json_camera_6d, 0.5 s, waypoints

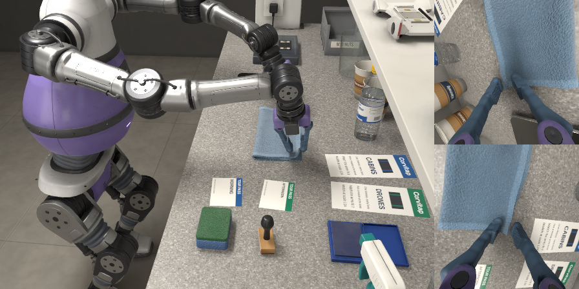R 205 2 1154, 23 67 71, 97 -7 -25, 18. L 223 -125 1339, 44 86 24, -87 35 35, 18. Camera 680, -2 -83 -55
{"right": {"position": [0.205, 0.002, 1.154], "rotation": [0.112, -0.739, 0.664, 0.967, -0.074, -0.245], "gripper": 0.018}, "left": {"position": [0.223, -0.125, 1.339], "rotation": [-0.218, 0.363, -0.906, -0.871, 0.347, 0.348], "gripper": 0.018}}

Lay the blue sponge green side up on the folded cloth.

{"right": {"position": [0.179, -0.023, 1.090], "rotation": [0.115, -0.705, 0.700, 0.969, -0.076, -0.236], "gripper": 0.040}, "left": {"position": [0.214, -0.191, 1.329], "rotation": [-0.234, 0.272, -0.933, -0.897, 0.309, 0.316], "gripper": 0.031}}
